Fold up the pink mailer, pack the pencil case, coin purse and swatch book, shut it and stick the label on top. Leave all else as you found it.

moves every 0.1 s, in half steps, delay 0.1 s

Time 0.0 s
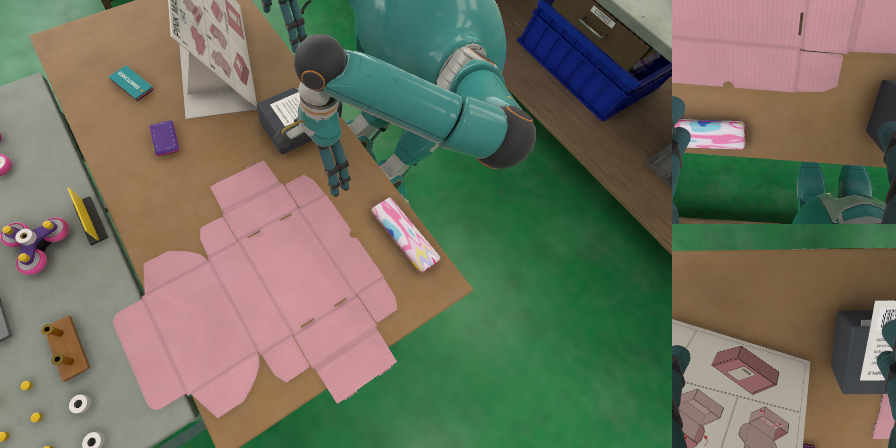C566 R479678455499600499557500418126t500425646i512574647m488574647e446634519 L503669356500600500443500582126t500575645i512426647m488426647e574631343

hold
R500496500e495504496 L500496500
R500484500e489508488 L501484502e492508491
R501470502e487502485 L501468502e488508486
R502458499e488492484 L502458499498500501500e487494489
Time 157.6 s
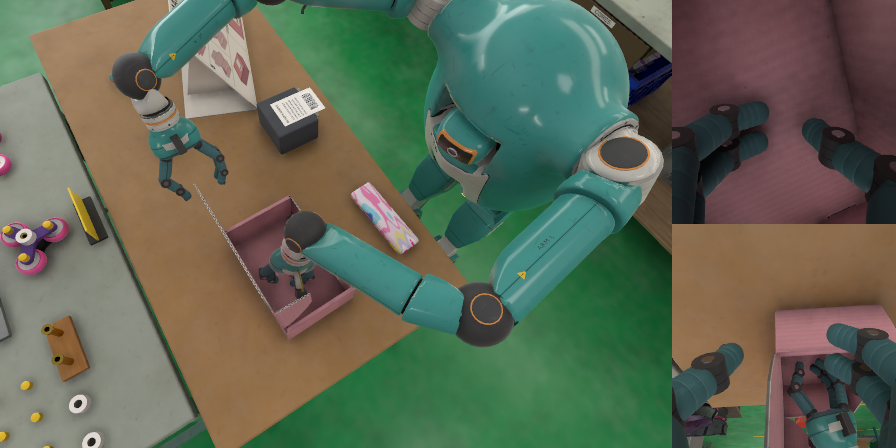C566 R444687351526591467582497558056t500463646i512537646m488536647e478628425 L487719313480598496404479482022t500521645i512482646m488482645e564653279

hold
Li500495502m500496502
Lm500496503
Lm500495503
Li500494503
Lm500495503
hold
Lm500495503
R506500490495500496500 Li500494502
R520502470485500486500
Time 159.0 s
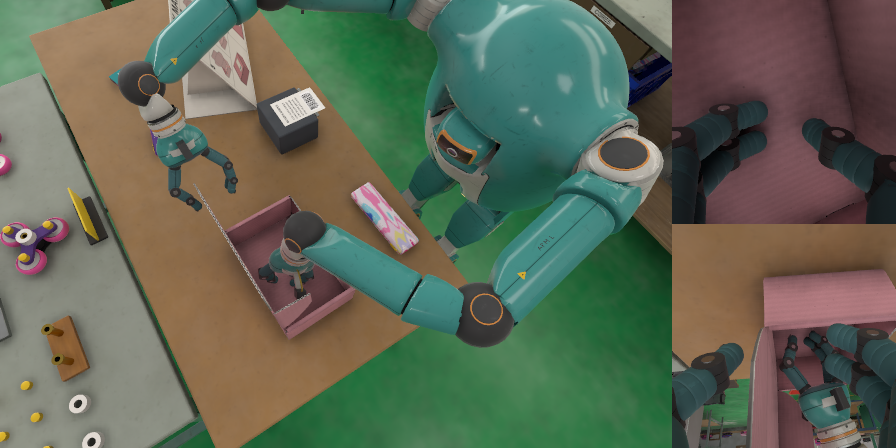C566 R453688346538580453581495558056t500463646i512537646m488536647e477633431 L487719312480598496404479482023t500521645i512481647m488481646e564653279

R556512526486502499500 Lm500494503
R559514519488504507500 Li500493502
R560514505489508513500 Lm500494503
R559512487490510519500t500503499 L502520499i500493502
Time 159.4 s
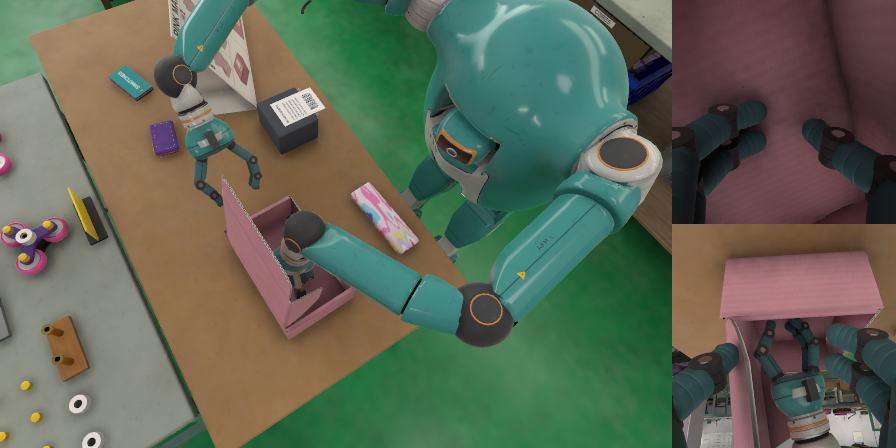C566 R465690350535575444583503556059t500460646i512537646m488536647e479631448 L487719312480598496404479482024t500521645i512480647m488480647e564653279

R553506472491512524500t500504499
R542500460491514528500t500505499
R529496454493514532500
R517492449494514533500t500505500 Li500492502m500493503
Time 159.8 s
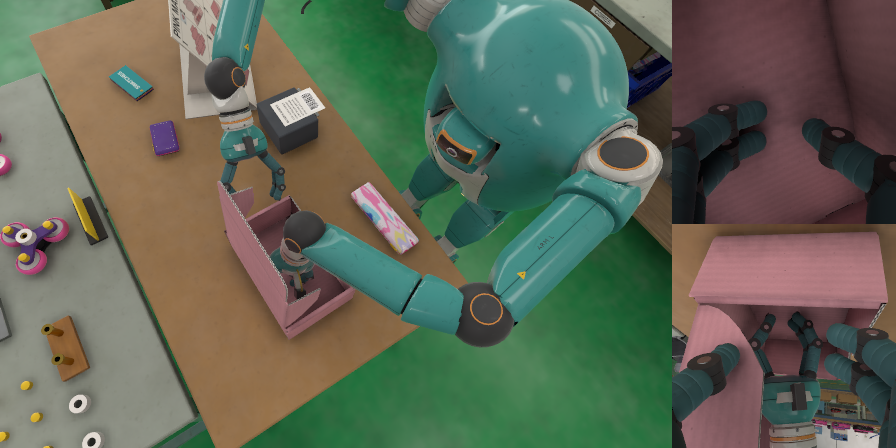C566 R475691343511575435586526545056t500463645i512537646m488536647e480624449 L487719312480598496404479482024t500521645i512480647m488480647e564653279

R506490446496514534500
R496492445501512534500 L500522500
R486494443503510533500e505464428
R474496446503510530500t500498500e503486432 L502522499
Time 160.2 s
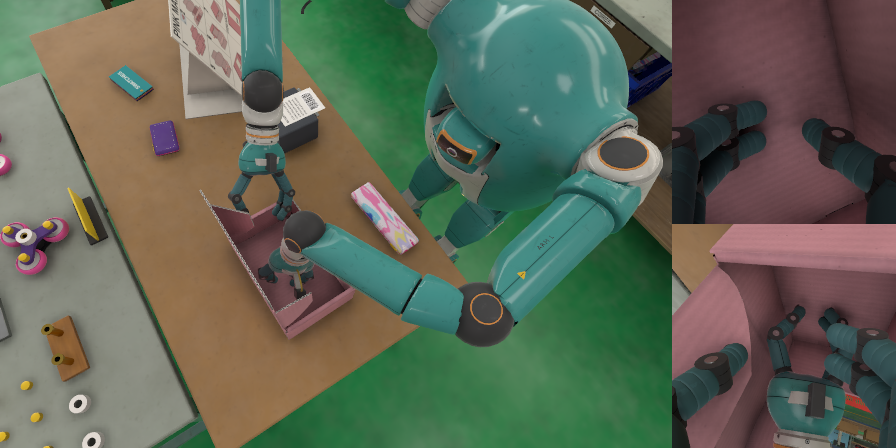C566 R476689333491575435582543538052t500467645i512537646m488536647e481614436 L487719312479598496404479482024t500521645i512480647m488480647e564653279

R468498452504508523500e501498442
R468500460503506514500t500496501
R474502474503504510500t500495501
R486502487t500494501
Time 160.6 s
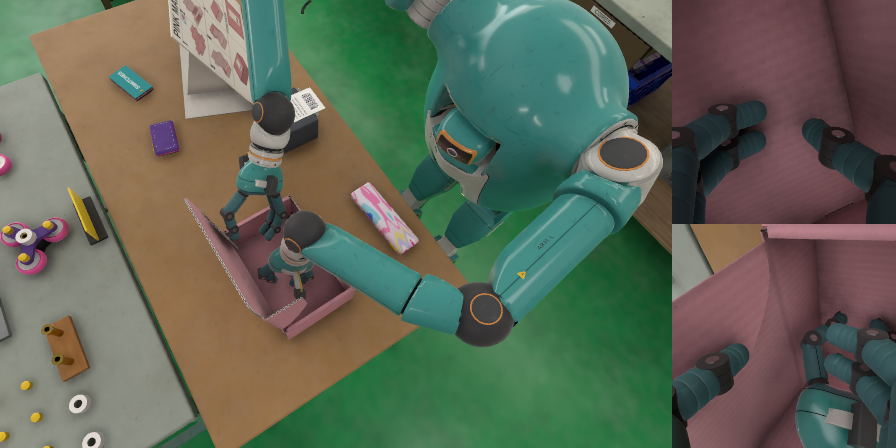C566 R469689324476574438577554535052t500467645i512537646m488536647e482614427 L487719312479598496404479482024t500521645i512480647m488480647e564653279

Rt500494501
Rt500493501
L502524499
Rt500493500
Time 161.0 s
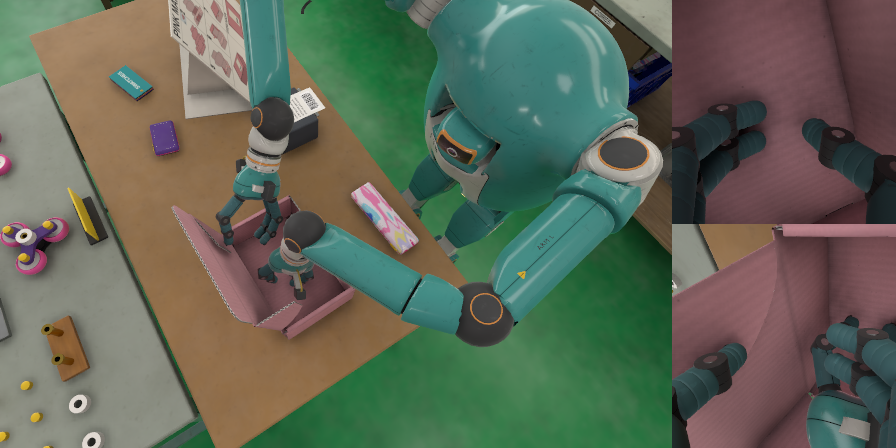C566 R469689324475574438576554535055t500465646i512537646m488536647e482614426 L487719312479598496404479482024t500521645i512480647m488480647e564653279

hold
Li500492502
hold
Rt500495501
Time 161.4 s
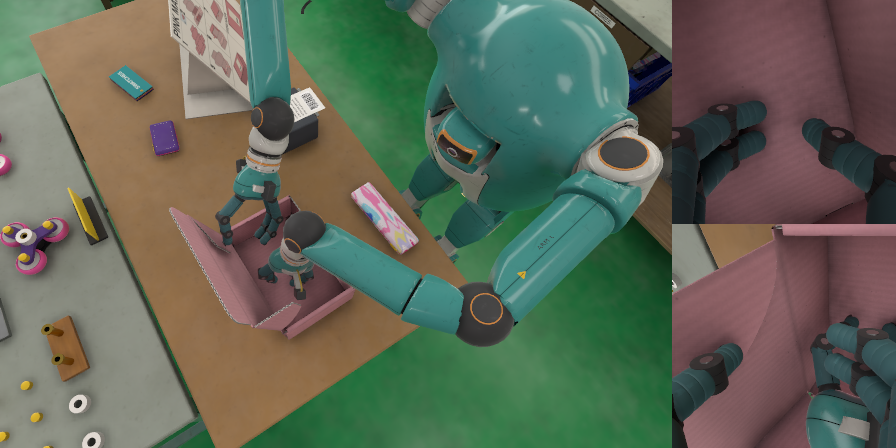C566 R469689324475574438576554535056t500463645i512537646m488536647e482614426 L487719312479598496404479482024t500521645i512480647m488480647e564653279

hold
hold
R500500509498498497500
R515500531496496489500
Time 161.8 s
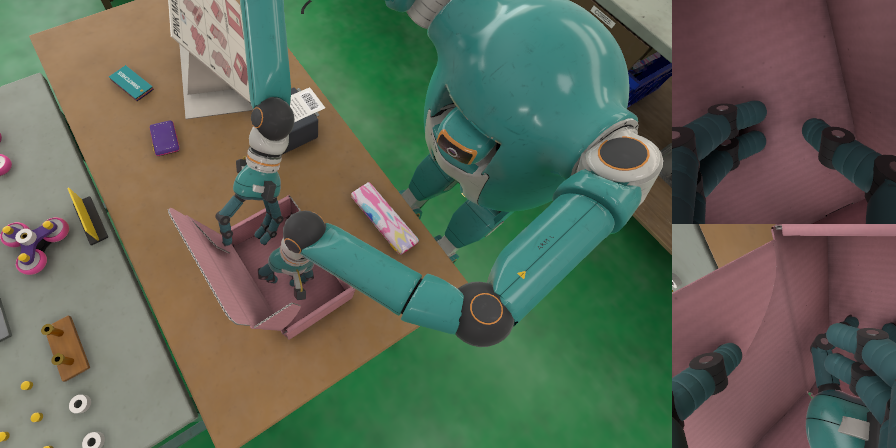C566 R470689324476574437576554535058t500461646i512537646m488536647e481614427 L487719312479598497404479482024t500521645i512480647m488480647e564653279

R526502550495494480500t500497500 Lm500492502
R527504560497492474500t500499500e504486564 L502526499
R518502561497490474500e505494566
R505500557499488473500t500501500e501522571 Lm500492503
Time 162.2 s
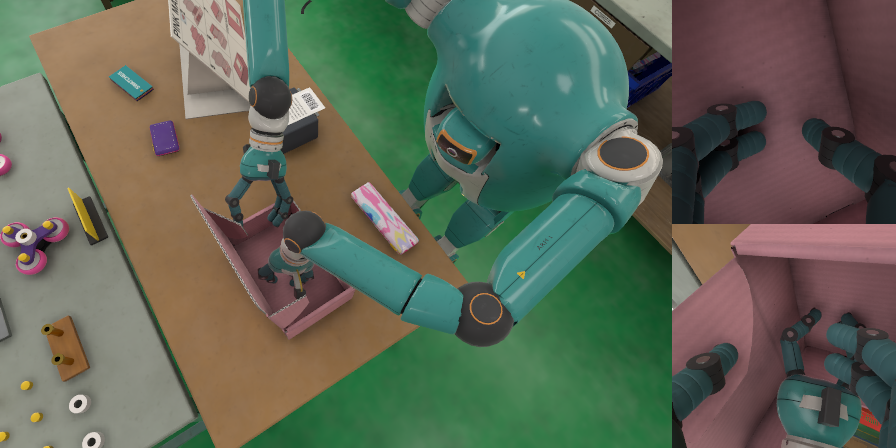C566 R476689337494575434583541538060t500459646i512537646m488536647e482613441 L487719312479598496404479482024t500521645i512480646m488480646e564653279

R493500561500488472500t500502500 Li500491503
R480492571500486472500t500503499
R478486567501484477500 Lm500492504
R487490542501488486500t500502500
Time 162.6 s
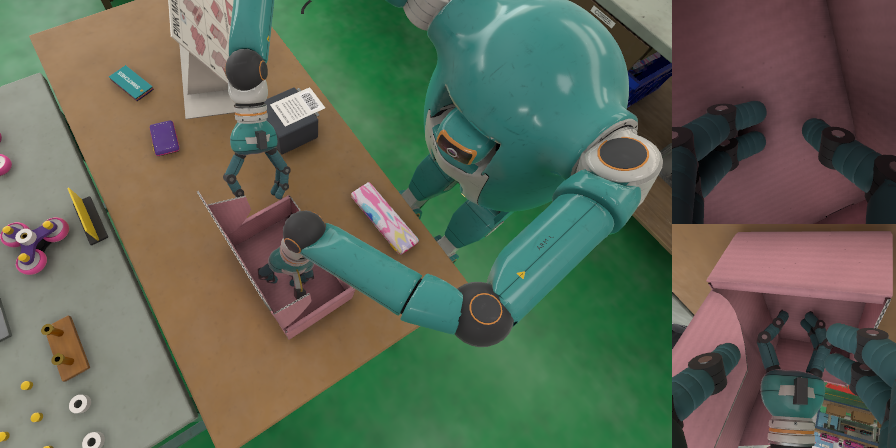C566 R473687350511575434585527546057t500462645i512537646m488536647e483621457 L487719312479598496404479482024t500521645i512480646m488480646e564653279

hold
Li500491503
hold
hold
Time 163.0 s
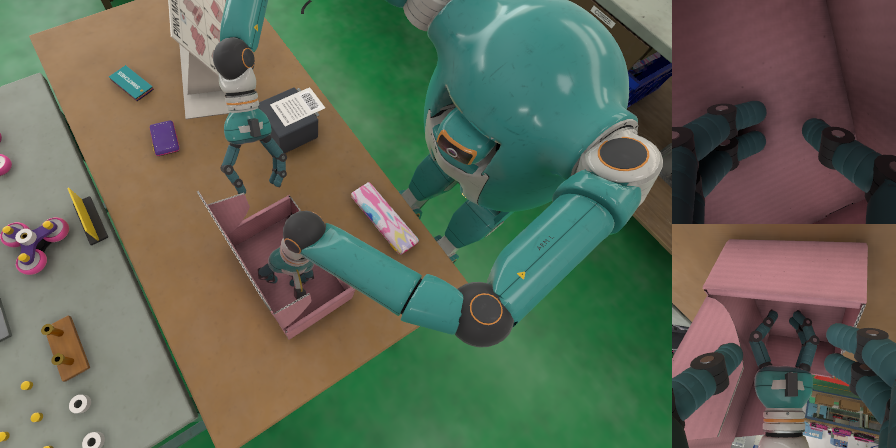C566 R473686352514575435584525548056t500463646i512537646m488536647e483622458 L487719312479598496404479482024t500521645i512480646m488480646e564653279

R497494506512500500500 L502514499
R498488513523498501500 L502500499
R499484514531498501500 L502478499
R503486517532498500500t500496500i500504500m500504500 L505454502i500494502
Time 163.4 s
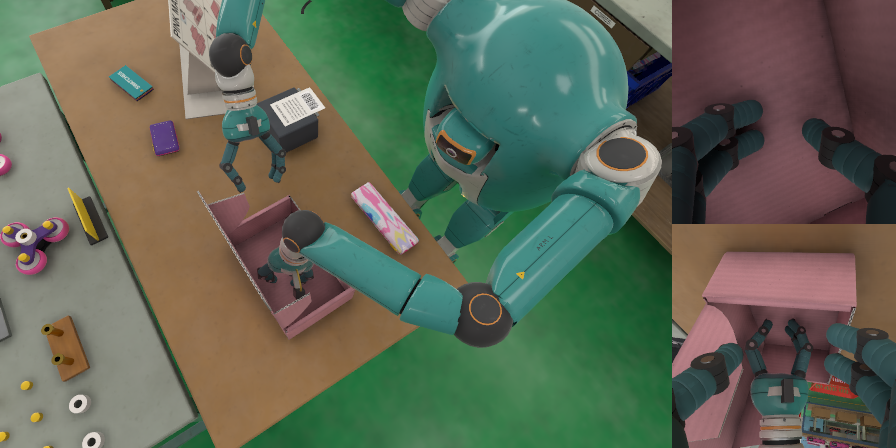C566 R473685355515583446584518551056t500463646i512537646m488536647e483618455 L487717312480598496404480482030t500521645i512473649m488475649e564652279

R509486516531498501500t500489500i500510500m500511500 L505422504i500503499m500502499e504452491
R519490517529498502500i500510500 L514406508502498499500i500507498m500506497
R541498511528498505500 L533408513504492495500m500506497
R563508506526498506500 L556420517506486490500i500505498m500504498
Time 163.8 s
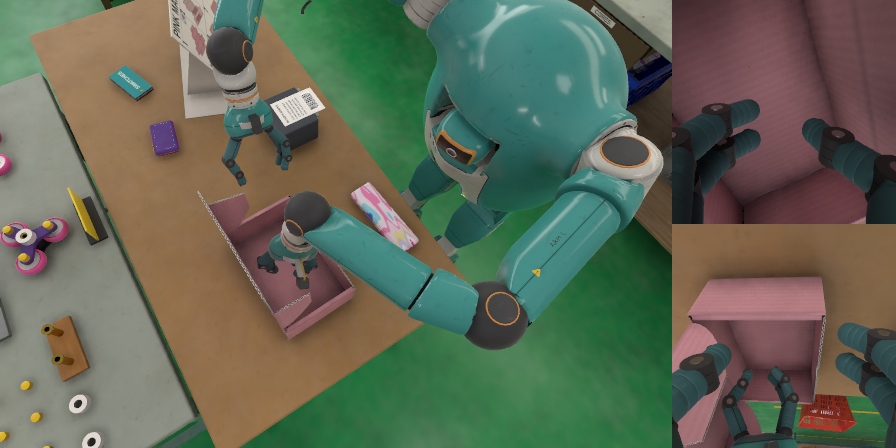C566 R479683358513594467583508556076t500453646i512546647m488546647e484612449 L492697315482598497404481478026t500521645i512478647m488479647e566641276

R577512502520498507500 L574436513505482485500
R582514499515498505500e506472467 L585450504507480484500m500501500
R584516498513498506500 L589470482506480487500
R584516498513500506500 L590486456503484494500
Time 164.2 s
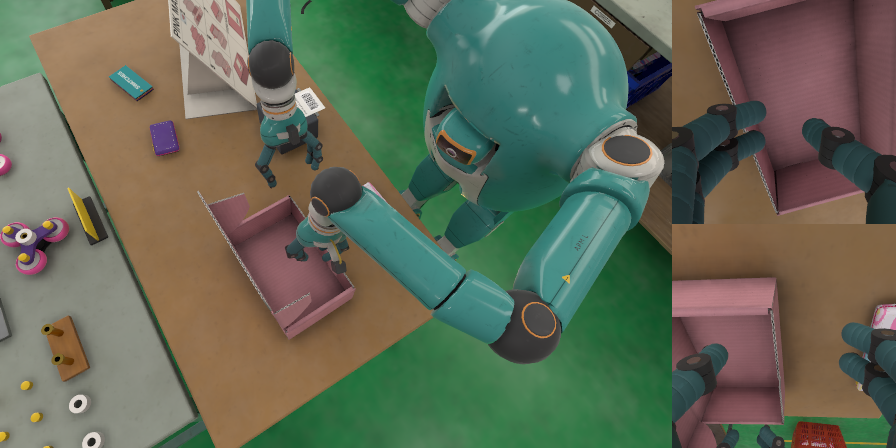C566 R494686359510597477582505557077t500452646i512547646m488547647e485606442 L508687314490599499407490466024t500521645i512480646m488480647e573635270

R584516498515500505500 L591496441502486496500
R584518498515498505500 L589500438501488497500
R584516498513498506500 L587500439500488496500e594488458
R584516498512498505500 L587500439501488497500e599480467
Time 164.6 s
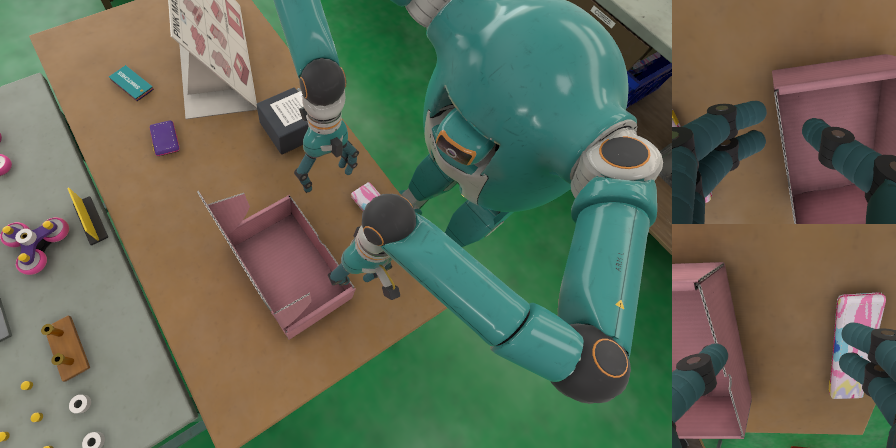C566 R513689358505599487581504558077t500452646i512547646m488547647e486602429 L527686301492600498410492457024t500521645i512480646m488480647e593633259

R584516498514500504500 L587500439501488497500
R586516497515500505500 L586500437501488497500
R586518497513498506500 L586500437501488497500
R579516497510498506500e539482416 L581498440499488498500
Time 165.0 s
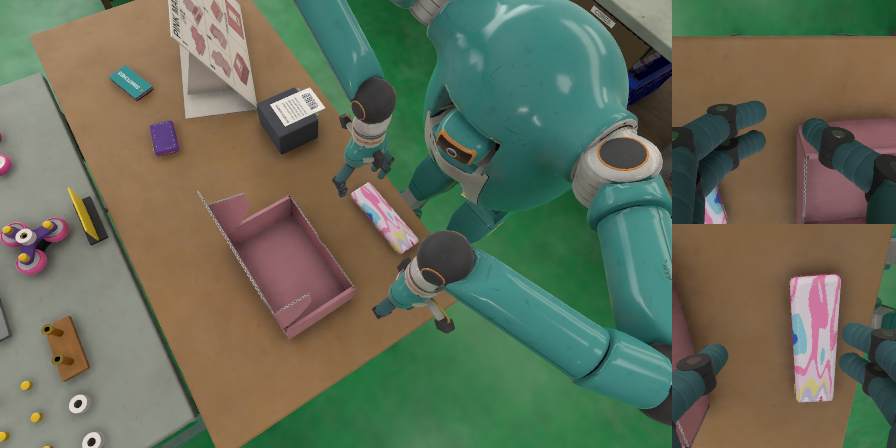C566 R531692358501600497581501559077t500452646i512547646m488547647e492598411 L546686288493600498414493449024t500521645i512480646m488480647e616629254

R550510499508500502500e528490445 L551498464
L517500490
hold
hold
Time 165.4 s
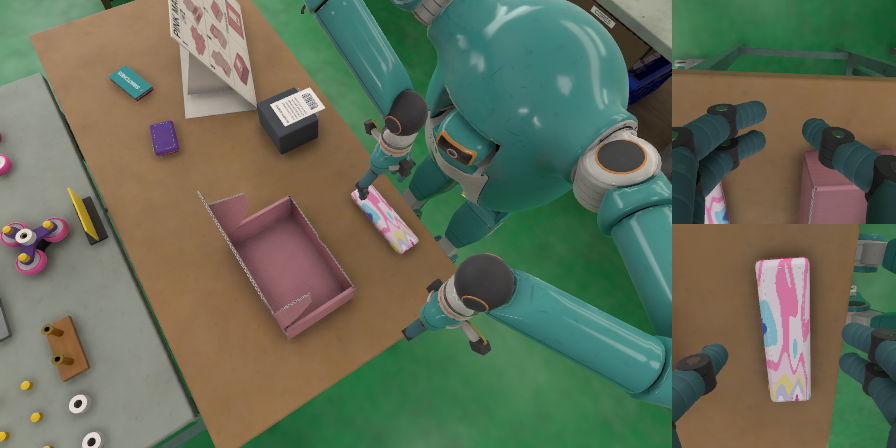C566 R537694358499600501581500559077t500452646i512547646m488547647e495596404 L552686283493600497416493446024t500521645i512480646m488480647e625628254

hold
hold
R502500499 L502500499
R503500498
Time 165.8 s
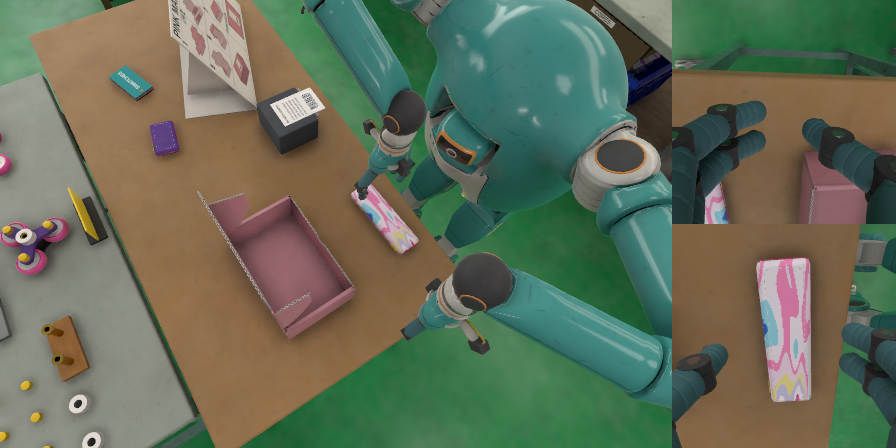C566 R537694358500600500581500559077t500452646i512547646m488547647e495596404 L552686283493600497416493446024t500521645i512480646m488480647e625628254

hold
hold
hold
R519530477500498500500
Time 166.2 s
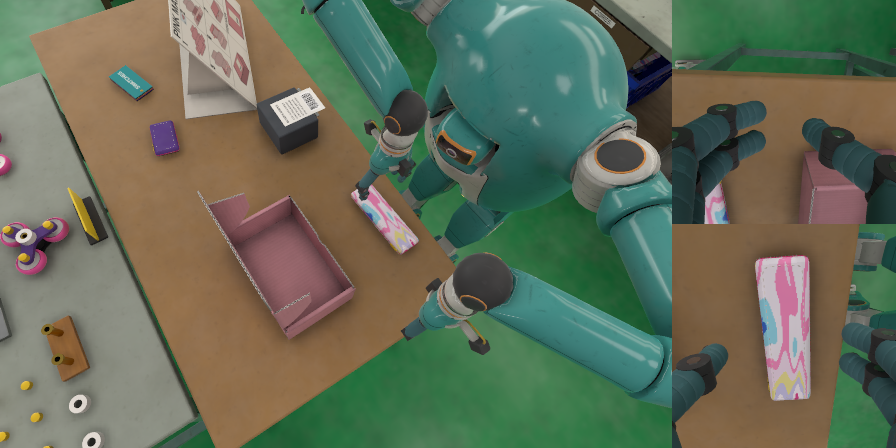C566 R537694357500600500581500559077t500452646i512547646m488547647e495596404 L552686283493600497416493446024t500521645i512480646m488480647e625628254

R535560457500496500500
R531578462
R516578479
R503570494
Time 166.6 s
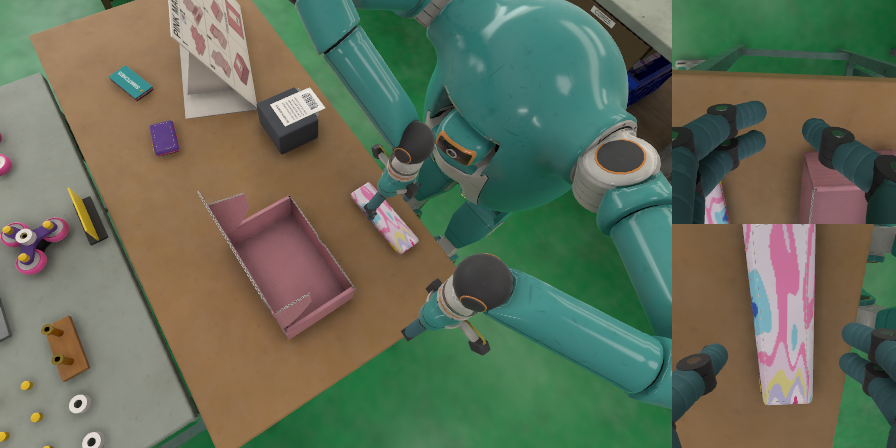C566 R543708350500600501580500560077t500452646i512547646m488547647e498606389 L552686283493600497416493446024t500521645i512480646m488480647e625628254

R500556500
R500536500498500501500
R500522500
R500514500e503504494
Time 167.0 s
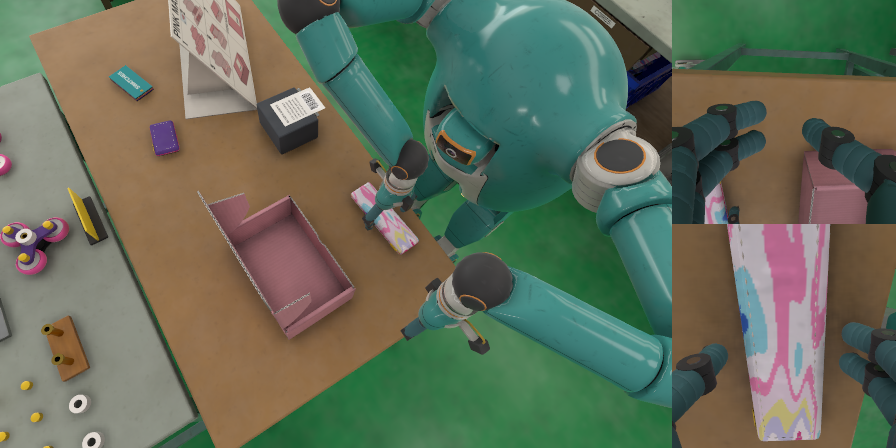C566 R543717350499600501580500560077t500452646i512547646m488547647e498612385 L552686283493600497416493446024t500521645i512480646m488480647e625628254

R500512500e505504493
R500508500
hold
hold
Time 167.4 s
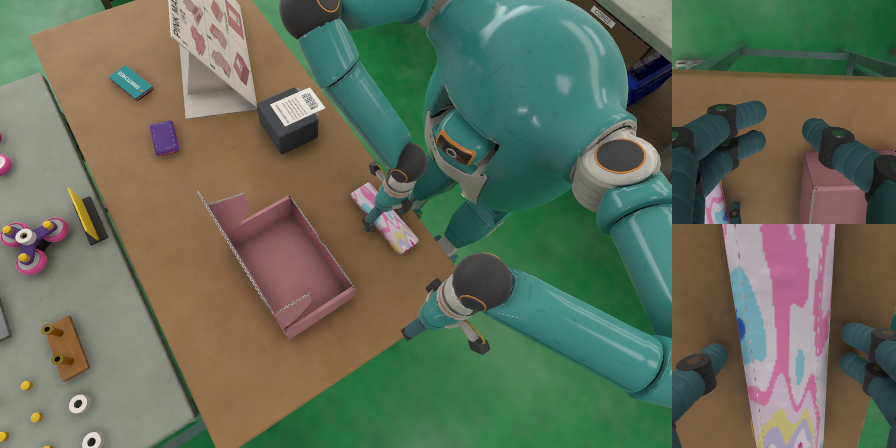C566 R543719350499600500580500560077t500452646i512547646m488547647e499612384 L552686283493600497416493446024t500521645i512480646m488480647e625628254

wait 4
R498500501
hold
hold
hold
Rt500509500i500491500m500492500
Rt500512500i500488500m500489500
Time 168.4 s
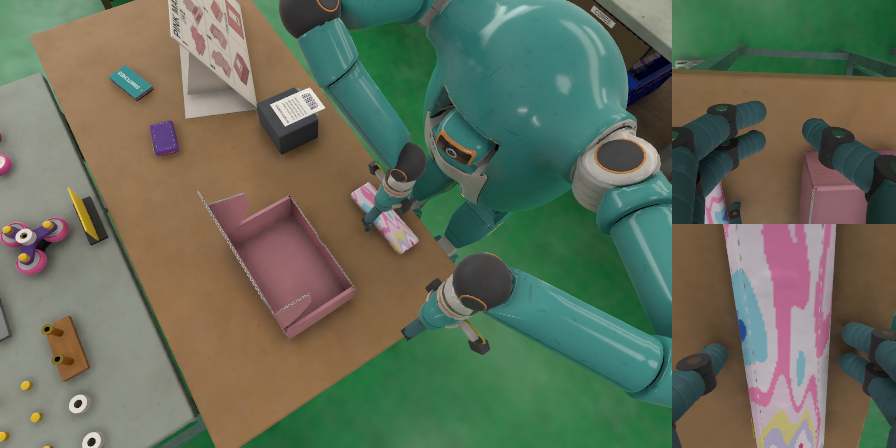C566 R543719350499600500580500560077t500452646i512547646m488547647e499612385 L552686283493600497416493446024t500521645i512480646m488480647e625628254

Rt500511500i500488500m500489500
Rt500511500i500489500m500488500
Rt500508499i500494500m500494499
Rt500519495i500485497m500486497
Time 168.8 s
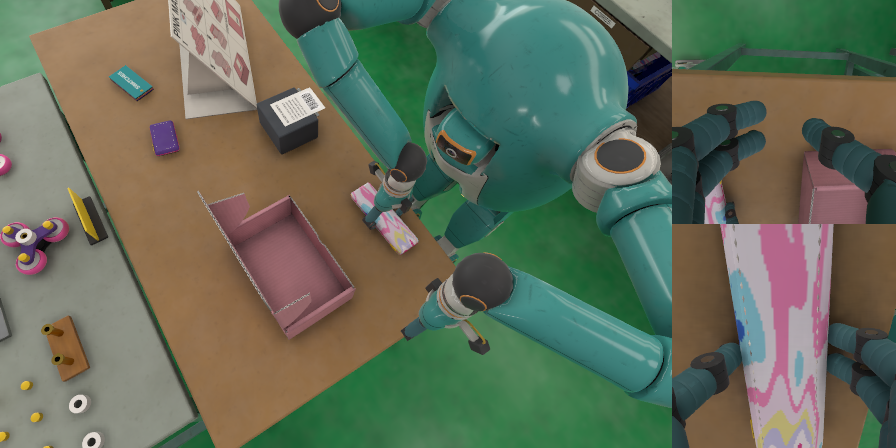C566 R543719350499600500580500560054t500464646i512535647m488535647e499612385 L552686283493600497416493446024t500521645i512480646m488480647e625628254

R500500500t500531489i500476494m500477494
Rt500533488i500474493m500475493
Rt500534487i500471492m500472492
hold
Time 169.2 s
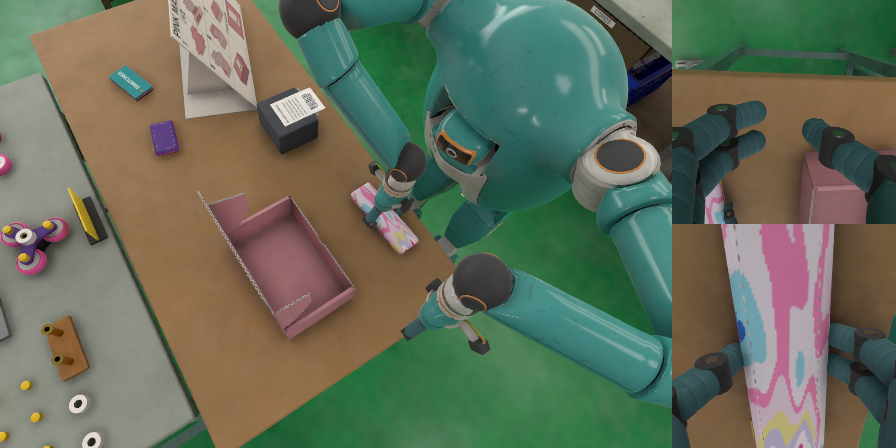C566 R543719350499600500580500560051t500466645i512535647m488535647e499612385 L552686283493600497416493446024t500521645i512480646m488480647e625628254

R500494500t500533488
R500484500
R500466500
R499446498
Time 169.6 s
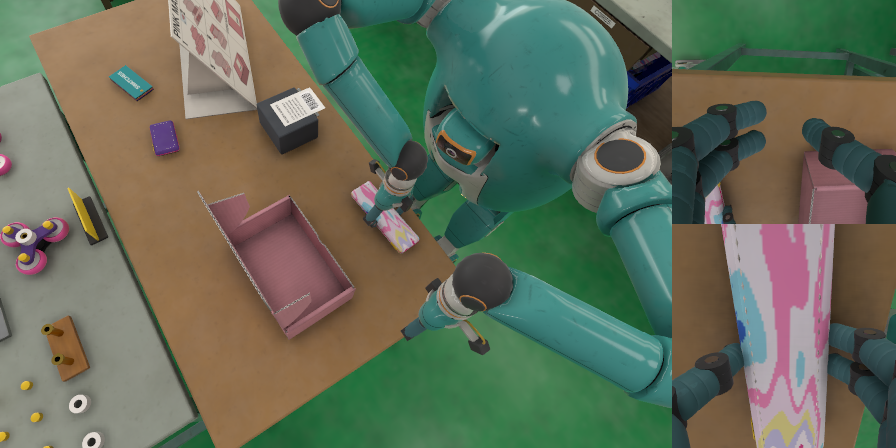C566 R543714350499600500580500561051t500466645i512535647m488535647e499610386 L552686283493600497416493446024t500521645i512480646m488480647e625628254

R484436488
R458440475500502500500
R437452462498502501500
R422462452498502501500e486494528
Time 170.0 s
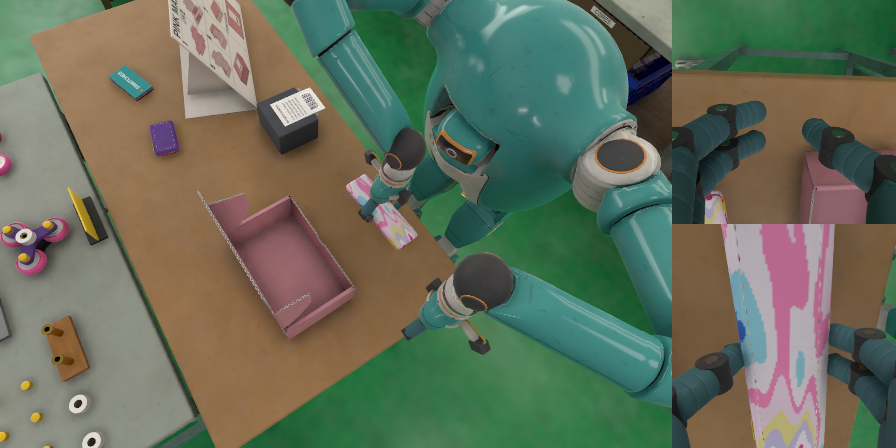C566 R535703346499600499580501560051t500466645i512535647m488535647e496604394 L552686283493600497416493446024t500521645i512480646m488480647e625628254

R415470447499502503500
R412474446499502503500
R412476446499504503500
R411472445498504504500
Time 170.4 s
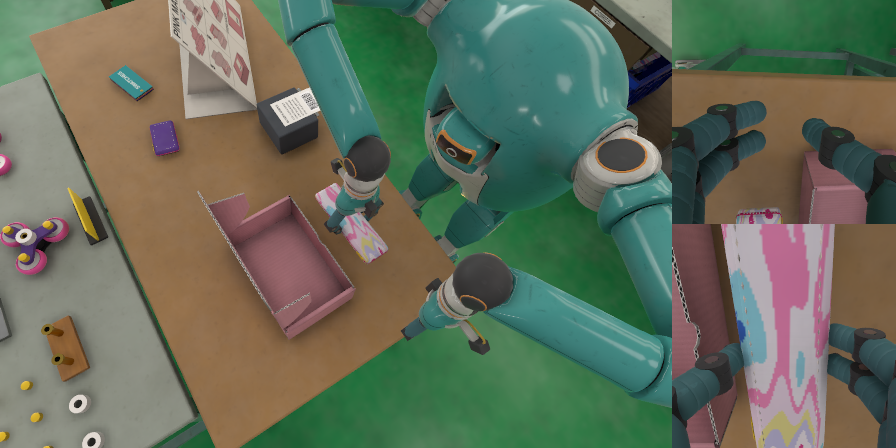C566 R516697334497600499581503558051t500466645i512535647m488535647e493606397 L552686283493600497416493446024t500521645i512480646m488480647e625627255

R412472446
R412472446497502502500
R433480460
R469490481
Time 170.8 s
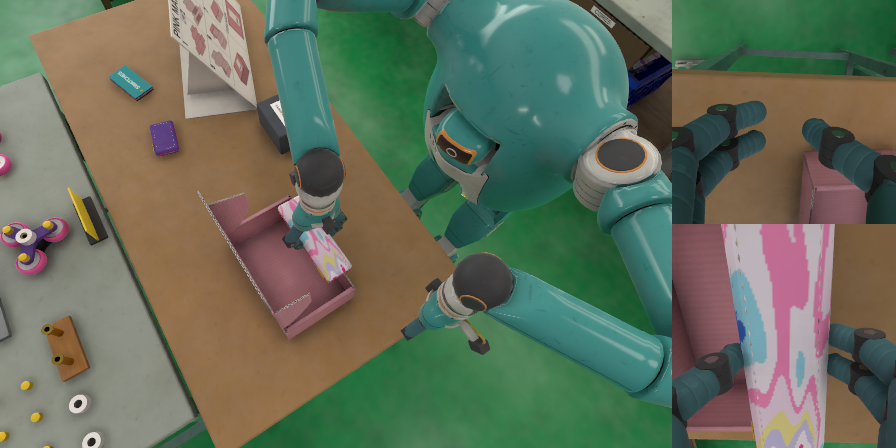C566 R498691324496600498582504557051t500466645i512535647m488535647e493610395 L552686283493600497416493446024t500521645i512480646m488480647e625627255

R494496494499500503500
hold
R500500500
R493516495500500500500
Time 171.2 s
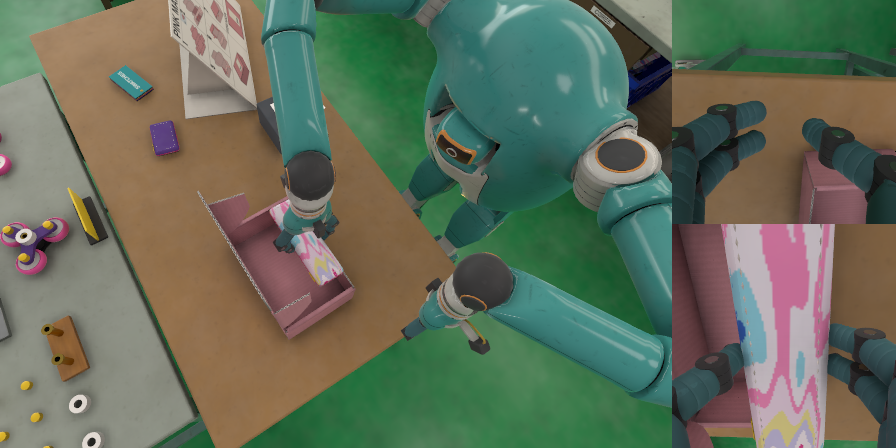C566 R498691323495600497582505557051t500466645i512535647m488535647e493610395 L552686283493600497416493446024t500521645i512480646m488480647e625627255

R481542488502500496500
R475560480503500494500
R474564478503500494500
R478558482
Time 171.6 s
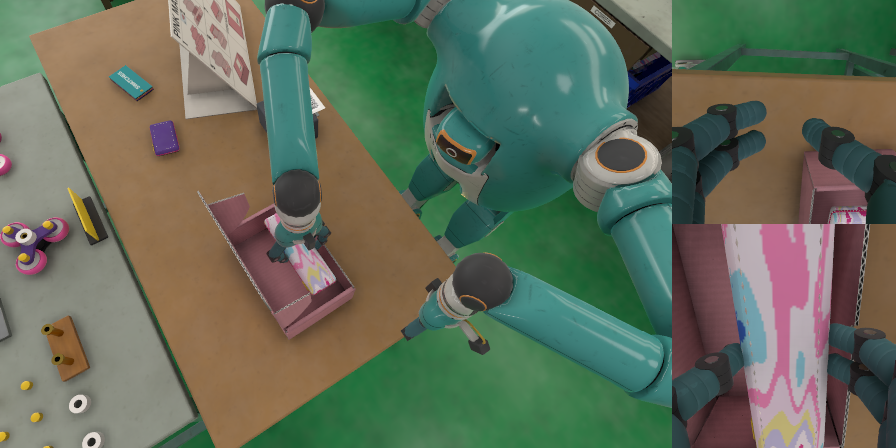C566 R493702320499600500582501557051t500466645i512535647m488535647e492620390 L552686283493600497416493446024t500521645i512480646m488480647e625627255

R483552487
R485544490e505526481
R487538494500500500500
R493530495
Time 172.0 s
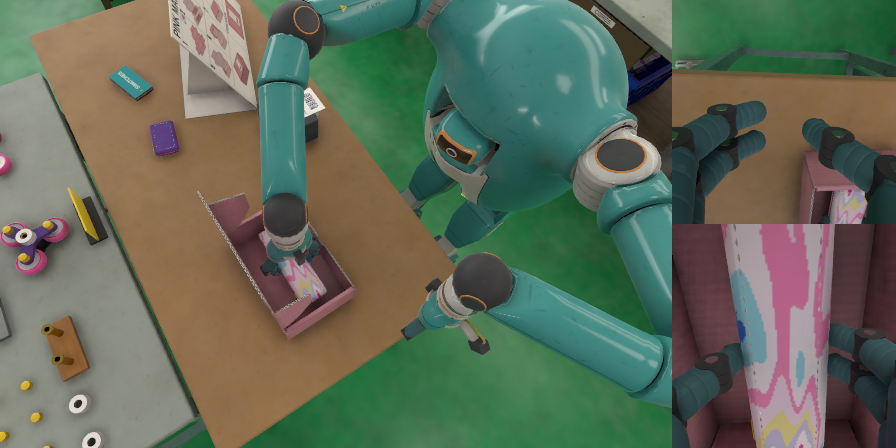C566 R490712317500600500582500557051t500466645i512535647m488535647e493627386 L552686283493600497416493446024t500521645i512480646m488480647e625628254

R496522498
R499518498
R500518500
R500514500t500517496i500485497m500485497
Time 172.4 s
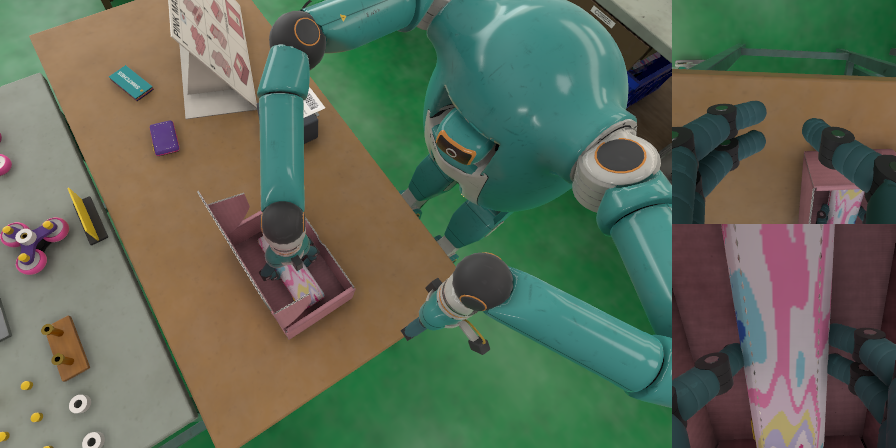C566 R489716317500600500582500557051t500466645i512535647m488535647e494630385 L552686283493600497416493446024t500521645i512480646m488480647e625628255

Rt500499500i500499500m500499500
Rt500499500i500501500m500501500
Rt500498500i500503500m500503500
Rt500498500i500504500m500504500
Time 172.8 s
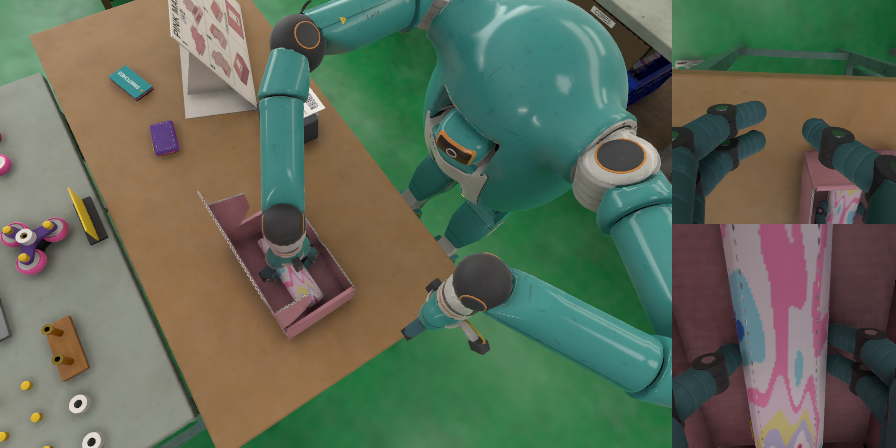C566 R489717317500600500582500557056t500463645i512537647m488537647e494630385 L552686283493600497416493446024t500521645i512480646m488480647e625628255

Rt500492500i500508500m500508500
Rt500492500
Ri500504500m500504500
hold
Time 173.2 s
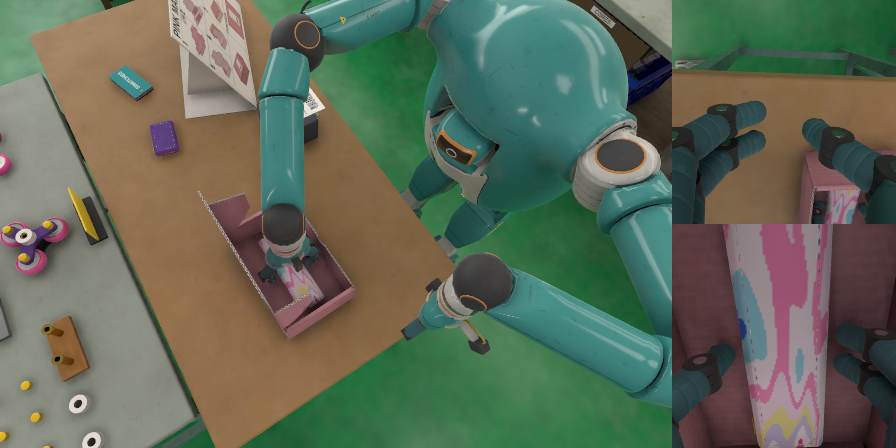C566 R489717317500600500582500557071t500455645i512544647m488544647e494630385 L552686283493600497416493446024t500521645i512480646m488480647e625628255

hold
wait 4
R500486500
R500470500
R501452502
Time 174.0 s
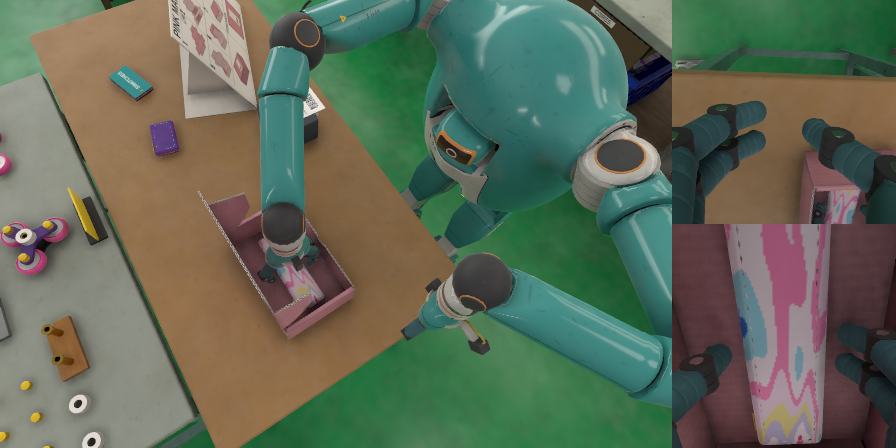C566 R489714317500600500582500557071t500455645i512544647m488544647e493628386 L552686283493600497416493446024t500521645i512480646m488480647e625628255

R505442504
R507430505
R515422510499500503500
R531422526497500506500
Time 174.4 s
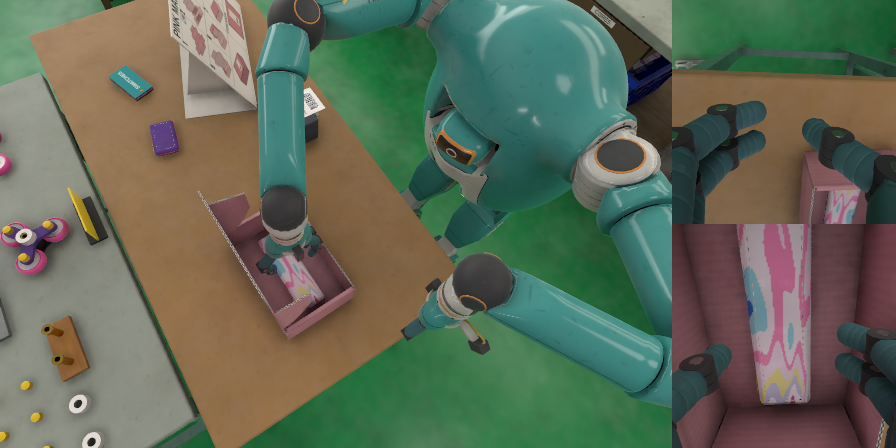C566 R491700318499600499582501557071t500455645i512544647m488544647e493619389 L552686283493600497416493446024t500521645i512480646m488480647e625628255

R541430548495500507500t500497500i500503500m500503500
R525450573496502505500 L501500502
R501472594498502504500i500503500
R483488604e475466594
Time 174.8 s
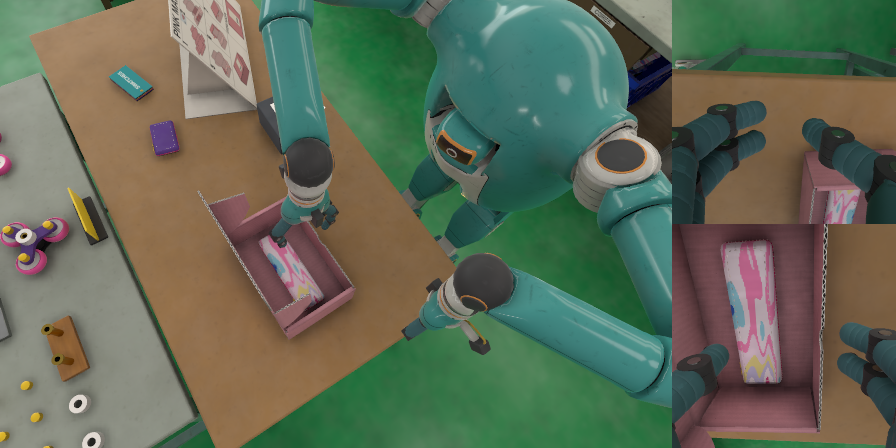C566 R496688336493600496582508556077t500452645i512546647m488546647e490606404 L552686283493600497416493446024t500521645i512480646m488480647e625628255

R478492602e479476597 Le500496500
R476494603501502497500e485482598
R475500606e486494605
R475490602
